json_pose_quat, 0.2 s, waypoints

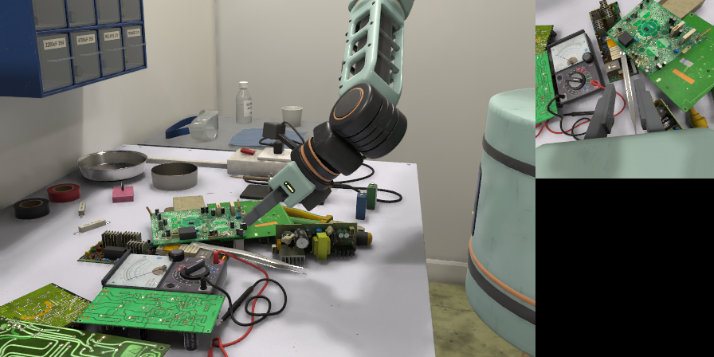R 450 167 75, 69 21 -69, 29 -96 0, 26. Camera -27 751 388, 57 -76 -31, -80 -60 0
{"arm": {"position": [0.450, 0.167, 0.075], "rotation": [0.059, -0.910, -0.136, -0.387], "gripper": 0.026}}

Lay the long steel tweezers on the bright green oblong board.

{"arm": {"position": [0.467, 0.172, 0.047], "rotation": [0.065, -0.907, -0.143, -0.390], "gripper": 0.022}}
